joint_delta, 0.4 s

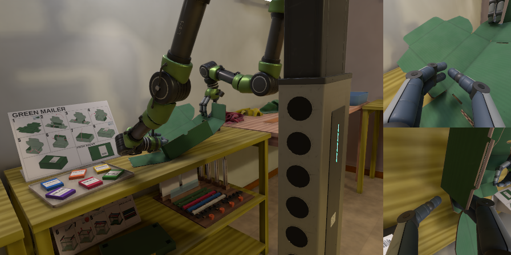R joints 5 7 103 -16 -109 -94, 501 -226 153, 5 41 -91, 9 91 41, 20, tips 0 -19 145, 12 16 146, -12 20 146. L joints 7 19 37 72 -95 -44, 563 50 81, 54 -84 -7, -83 -51 -25, 2, tips 0 10 146, 12 -9 147, -12 -9 147. Torso joints 754. Base. Camera -368 765 373, 69 -69 -21, -72 -70 -7

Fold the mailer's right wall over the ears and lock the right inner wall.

R650511357748601417521t500492500i500510500m500515500 L502512455511505448501t500501501i500500500m500499500 B500500500
